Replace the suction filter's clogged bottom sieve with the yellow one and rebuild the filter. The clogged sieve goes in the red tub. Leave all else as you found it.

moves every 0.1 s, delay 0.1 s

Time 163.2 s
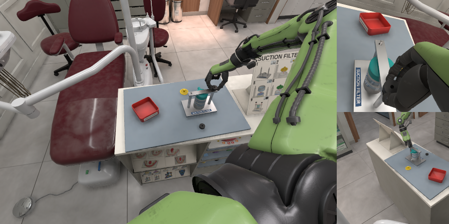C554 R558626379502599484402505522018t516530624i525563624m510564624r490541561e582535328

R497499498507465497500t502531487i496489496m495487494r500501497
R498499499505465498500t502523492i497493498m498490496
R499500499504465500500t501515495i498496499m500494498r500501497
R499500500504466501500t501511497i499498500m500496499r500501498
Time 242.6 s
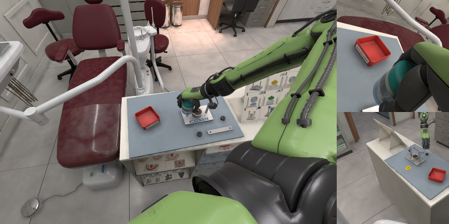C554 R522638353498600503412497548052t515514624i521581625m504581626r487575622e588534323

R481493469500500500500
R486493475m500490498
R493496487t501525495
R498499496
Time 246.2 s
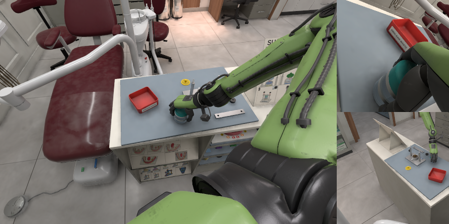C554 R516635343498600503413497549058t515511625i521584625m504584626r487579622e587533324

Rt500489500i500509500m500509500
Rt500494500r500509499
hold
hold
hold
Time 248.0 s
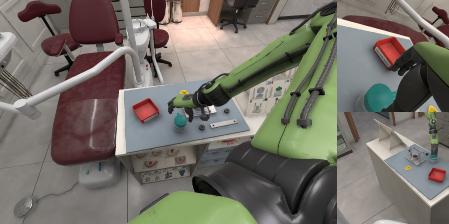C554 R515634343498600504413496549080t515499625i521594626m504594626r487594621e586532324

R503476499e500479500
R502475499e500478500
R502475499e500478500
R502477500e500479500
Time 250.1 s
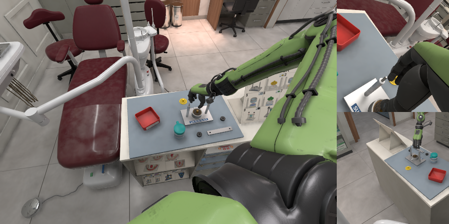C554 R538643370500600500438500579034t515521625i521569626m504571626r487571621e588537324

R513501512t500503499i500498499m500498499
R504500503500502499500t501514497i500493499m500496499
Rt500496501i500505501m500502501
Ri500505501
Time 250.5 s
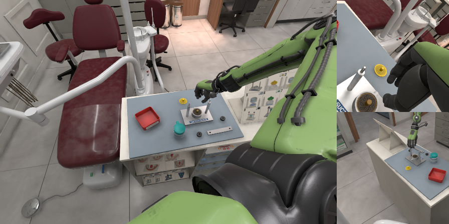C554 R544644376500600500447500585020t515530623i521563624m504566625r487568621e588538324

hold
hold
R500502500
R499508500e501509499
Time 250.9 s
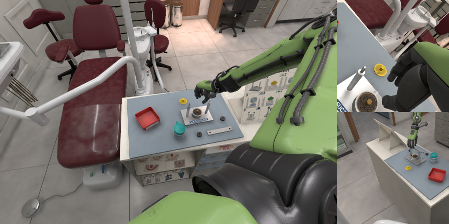C554 R544644376500600500447500585027t515526624i521568625m504568625r487568621e588538324

R499516500e501517500
R499523500e498520501
R500527501e496521503
R499527501e496521503
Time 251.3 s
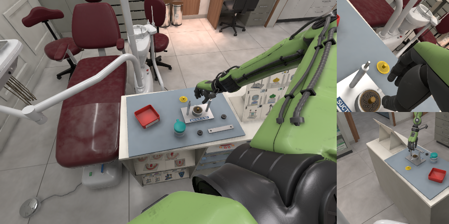C554 R544645376500600500447501585027t515526624i521568625m504568625r487568621e587539325

R499525501e498521501
R499523500e501522499
R499519501e505523497
R499510501e504515497
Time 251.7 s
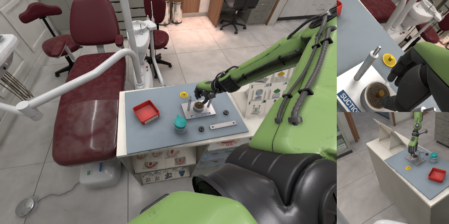C554 R544645376501600499447501585027t515526624i521568625m504568625r487568621e588539324

hold
hold
hold
hold
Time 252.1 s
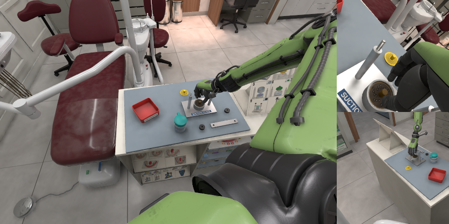C554 R544644376500600500447500585027t515526624i521568625m504568625r487568621e588538324

hold
R500503500e500504500
R500509500e500510500
R500513500e500514500
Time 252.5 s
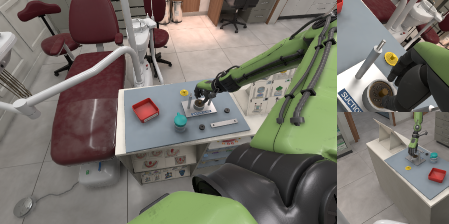C554 R544644376500600500447500585027t515526624i521568625m504568625r487568621e588538324

R500512500e500512500
hold
R499500500
hold
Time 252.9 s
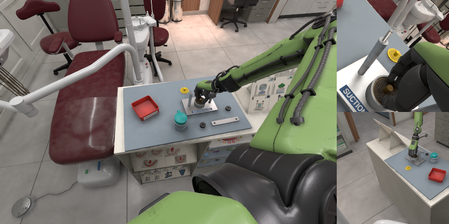C554 R544644376500600500447500585026t515526624i521568625m504566625r487568621e588538324

Rm500501500
hold
Rt500510500i500493500
Rt500511500m500493501
Ri500493500m499493501
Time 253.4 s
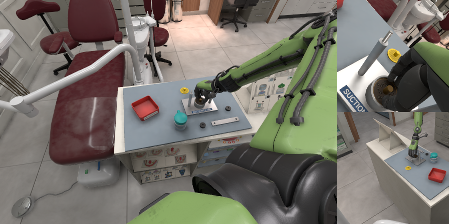C554 R544644376500600500447500585021t515530624i521565625m504567625r487568621e588538324

Rt500504500i500494500m500493501
Rt500504500m500493499
Rt500507500m501495499
Rt500509499i500498500m500498499
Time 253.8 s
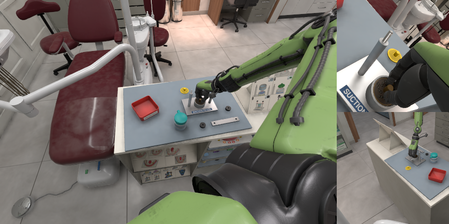C554 R544644376500600500447500585008t515535625i521558626m504558626r487568621e588538324

Rt500511498i500496500
Rt500511496i500495499
Rt500507497i500494498
Rt500502498i499495498
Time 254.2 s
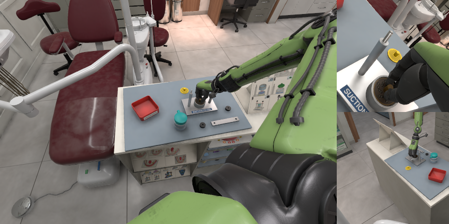C554 R544644376500600500447500585006t514537625i521558626m504557625r487568621e588538325

Rt500502498i499496498
Rt501503498
R500499500
R500495500e501496499
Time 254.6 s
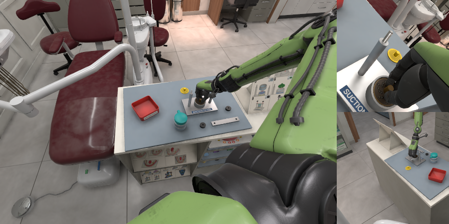C554 R544644376500600500447500585008t514535624i521557625m504557625r487568621e588538324

R500488499e501489499
R500481499e501482499
R500476499e502479498
R500472499e504479497
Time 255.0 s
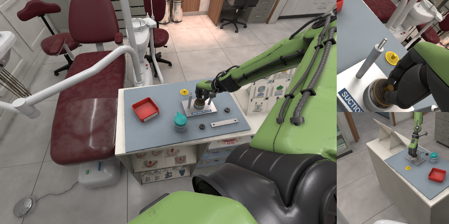C554 R544644376500600500447500585007t514535624i521557625m504557625r487568621e588536324

R500473499e504479497
R501474499e502479499
R501475499499500499500e501479499
R501475499e501479499
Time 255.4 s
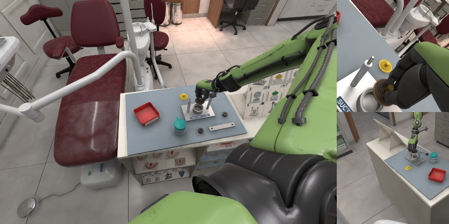C554 R544643376499600501446498584007t514535624i521557625m504557625r487568621e589537323

R501476498e500478500
R501476498e500478500
R501475499e500478500
R501477499e499478501
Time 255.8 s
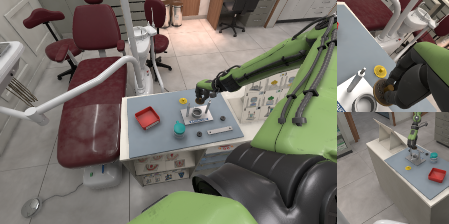C554 R544643376499600501446499584007t514535624i521557625m504557625r487568621e589537323

R501483499e496479503
R500491499e497488502
Re499497501
hold
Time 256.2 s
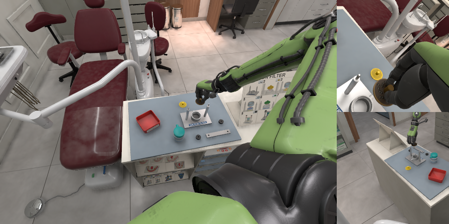C554 R544644376500600500446500584007t514535624i521557625m504557625r487568621e588538324

R500500500
hold
hold
hold
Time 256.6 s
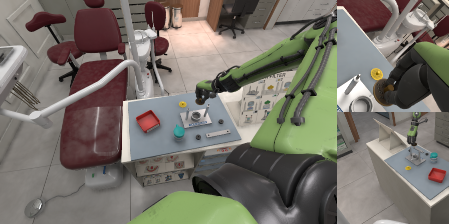C554 R544644376500600500446500584007t514535624i521557625m504557625r487568621e588538324

R499499501
hold
hold
hold
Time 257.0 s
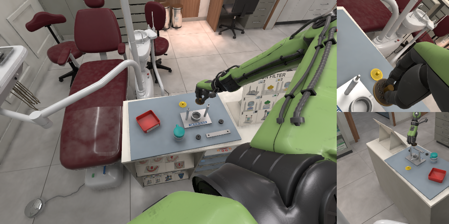C554 R544644376500600500446500584007t514535624i521557625m504557625r487568621e588537324

B500500504
B499500515
B499500529
R498499500 B499500543
B498500554
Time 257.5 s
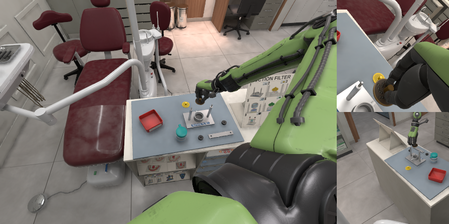C554 R544644376500600500446500584007t514535624i521557625m504557625r487568621e585538326

B497500563
R499499499 B497500569
R499499499 B497500572
Rt501503501i500499500 B497500572
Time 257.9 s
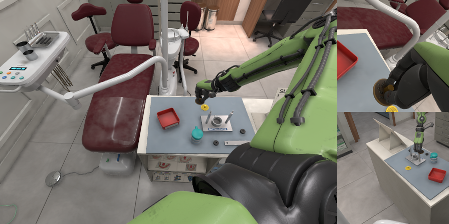C554 R543644376500600500446500584007t514535624i521557625m504557625r487568621e585537326

Rt502504501i501499500 B497500569
Rt503506501i501498500 B498500563
Rt503507500i501497499 B498500555
Rt502508498i500495498 B498500545
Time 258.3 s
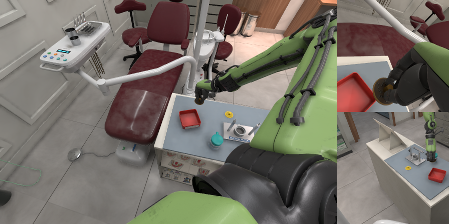C554 R543644376500600500446500584007t515536626i522559626m504557625r487568621e586537326

R501500499i499492497 B498500532
B499500518
R502500500
R502500500
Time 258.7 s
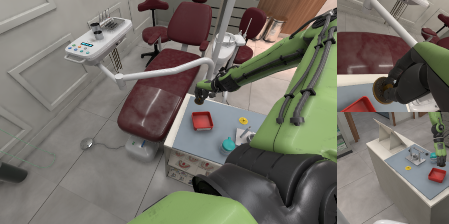C554 R544644376500600500446500584006t515537625i522559626m504557625r487568621e588537324

hold
hold
hold
R508508492501501500500
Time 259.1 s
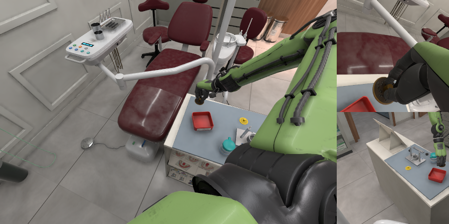C554 R544644376500600500446500584006t515537625i522559626m504557625r487568621e588538324

R516517484501502499500
R520520479501502499500
R517518480501501499500
R509510488501501499500
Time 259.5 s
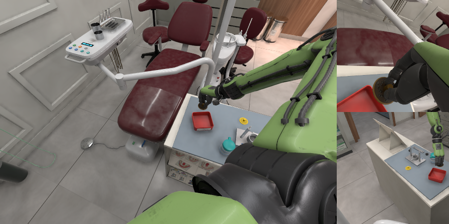C554 R550651369501600502449499586006t515537625i522559626m504557625r487568621e597546317

R502503496
hold
hold
R500500500
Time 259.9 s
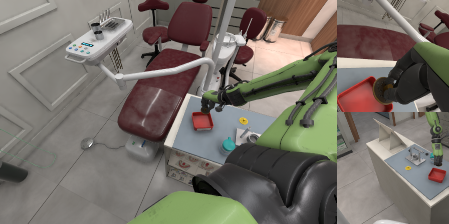C554 R552653367501600502449499586006t515537625i522559626m504557625r487568621e599547316

R500504500e499504501
R500512500e500512500
R499520500e500518500
R499525501e499521501
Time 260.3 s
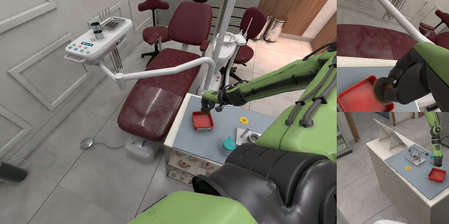C554 R552653367501600502449499586006t515537625i522559626m504557625r487568621e598547316

R499529501e498521502
R499526501e499521501
R498525501e500522500
R498524501e500522500
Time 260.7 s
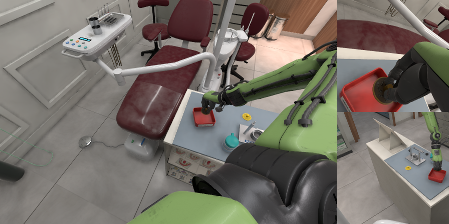C554 R552653367502600501449500586006t515537625i522559626m504557625r487568621e598548316

R498520502e501522499
R498512502e501514499
hold
hold
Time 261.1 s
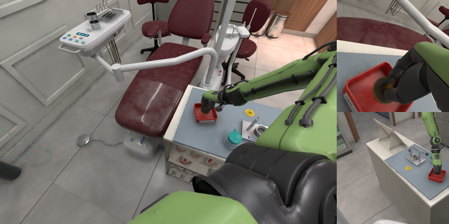C554 R552653367501600502449499586006t515537625i522559626m504557625r487568621e598547316

hold
hold
hold
R500503500
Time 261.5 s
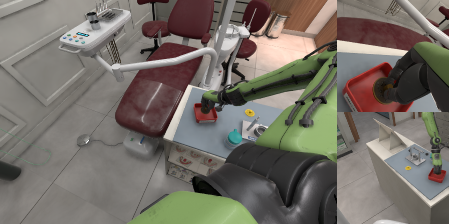C554 R552653367501600502449499586006t515537625i522559626m504557625r487568621e598547316

R500509500e500510500
R500517500e500517500
R500522500e500521500
R500522500e500522500
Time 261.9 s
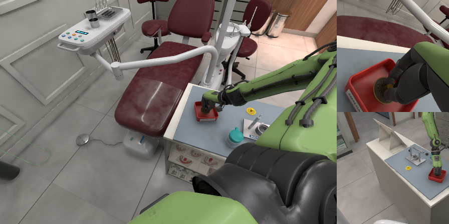C554 R552653367501600502449499586006t515537625i522559626m504557625r487568621e598546316

R499516500e500517500
R499507500e500508500
Rt500499499i499498499
Rt500500498i498497499
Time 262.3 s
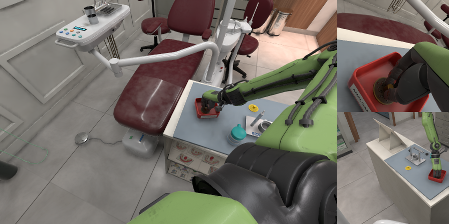C554 R552652368501600502449499586006t515537625i522558626m504557625r487568621e598547316

Rt500500497i498496499
Rt500502497i498495499
Rt500494498i499504500m500506500
Rt501490499i499507500m500508500
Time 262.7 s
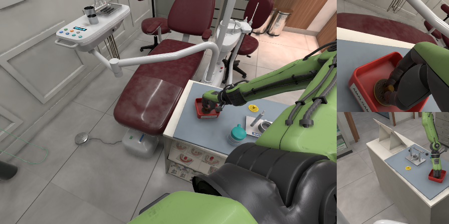C554 R552653367501600502449499586009t514534623i520557625m504557625r487568621e598547316

Rt502486500m500508500
Rt501494502i501507500
Rt500501502
Rt499505501i502502500
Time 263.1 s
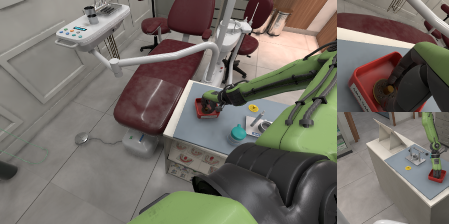C554 R552653367501600502449499586029t516522624i520565625m504566625r487568621e598547316

Rt499505500
hold
Rt500501500
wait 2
R500498500
R500492500e500492500
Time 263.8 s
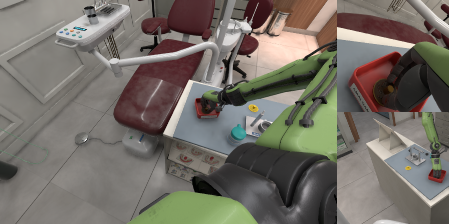C554 R552653367501600502449499586024t515527624i521566625m504566625r487568621e598547316

R500484499e500484500
R500477499e501480499
R500474499e501478499
R500476499e500478500
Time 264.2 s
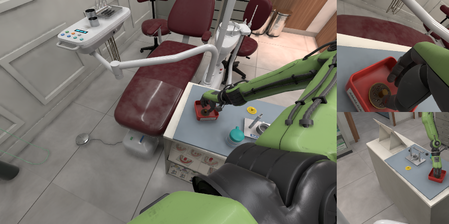C554 R552653367501600502449499586024t515527624i521566625m504566625r487568621e598547316

R501483499e500481500
R501492499e500491500
hold
hold
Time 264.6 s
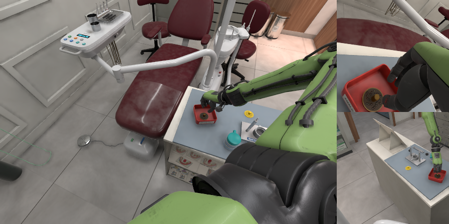C554 R552653367501600502449499586024t515527624i521566625m504566625r487568621e598547316

hold
hold
R512502507t500498500i500502500m500502500
R526505513500501500500
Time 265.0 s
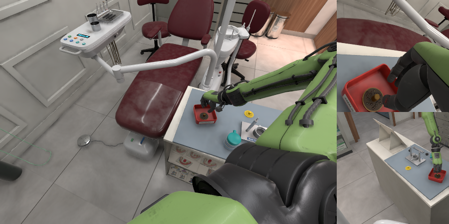C554 R553653368501600502449499586024t515527624i521566625m504566625r487568621e598547316

R537507515
R543507515500502500500
R546506513499502500500
R547504510499502500500
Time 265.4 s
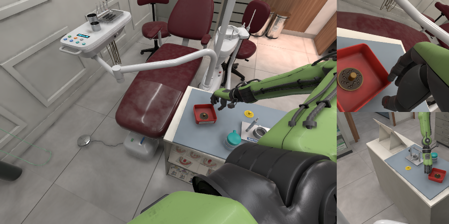C554 R572656375501600501451499587028t515525624i521568625m504568625r487568621e602552311

R548503506500502500500
R549503503500502500500
R549502499500502500500
R548501496500502500500
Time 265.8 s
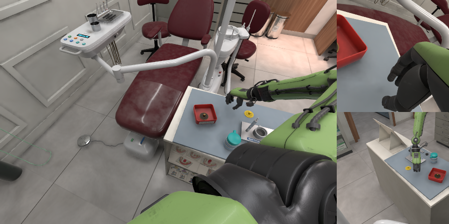C554 R591657376500600501453499588028t515525624i521568625m504568625r487568621e605555307

R547500493500502500500
R546499490499502500500
R540499489
R532499489499501500500
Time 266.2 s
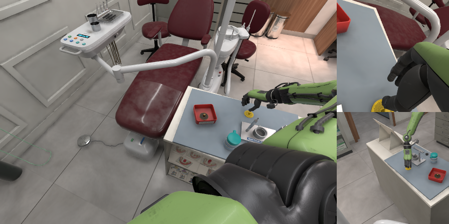C554 R613657372500600500456500590028t515525624i521568625m504568625r487568621e608561301

R518499493500501500500
R506499498
hold
hold
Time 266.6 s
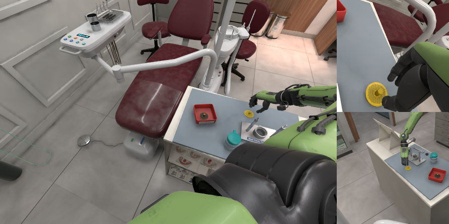C554 R618657370499600500456500590028t515525624i521568625m504568625r487568621e609562300

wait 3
R499499500
hold
R499500500
hold
hold
R497499501
